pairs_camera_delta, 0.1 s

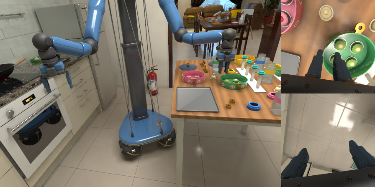R -401 -29 803, 10 87 48, 95 -23 21, 94. L 533 -145 1043, 10 87 49, 99 -5 -11, 26. Base. Camera 519, -10 -87 -48

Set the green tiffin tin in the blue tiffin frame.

R: position x=+0 y=+0 z=+0 | L: position x=-9 y=+20 z=-7 rotation rx=-0.3 ry=+0.6 rz=+0.6 | base forward=+0 left=+0 turn_left=+0.0
